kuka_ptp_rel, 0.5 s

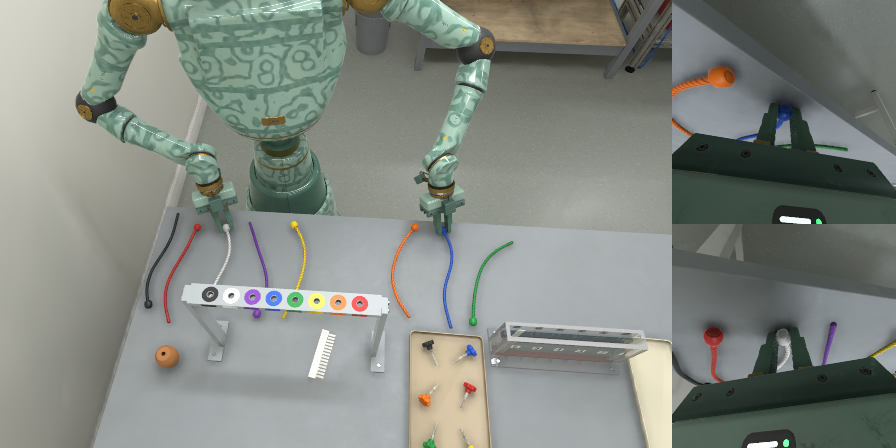R joints 3 42 -60 114 18 -71 78, 283 -175 15, 43 10 -90, -21 98 1, 18. L joints 16 63 -59 94 34 -45 81, 377 429 15, 43 11 -89, -24 97 0, 18. Torso joints 442. Base. Camera 960 49 1109, -51 7 -86, 14 99 0

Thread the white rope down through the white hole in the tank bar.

R: PTP_REL {A1 -0.20, A2 0.68, A3 0.61, A4 2.19, A5 1.22, A6 -1.84, A7 0.19}
R: GRIP(0.3)
L: PTP_REL {A1 -0.10, A2 1.45, A3 0.41, A4 2.45, A5 0.84, A6 -1.41, A7 0.74}
L: GRIP(0.0)
